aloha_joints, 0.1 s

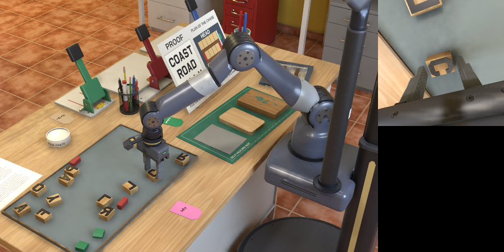R joints -46 55 65 0 60 -32, 452 401 40, 1 0 -100, 98 -22 1, 50. Torso joints 445. Base. Camera -419 1493 1189, 46 -68 -57, -83 -56 0
[-0.797, 0.956, 1.127, -0.003, 1.051, -0.552, 0.45, 0.445, 0.000, 0.000, 0.000]

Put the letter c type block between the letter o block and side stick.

[-0.798, 0.964, 1.129, -0.003, 1.040, -0.551, 0.45, 0.445, 0.000, 0.000, 0.000]
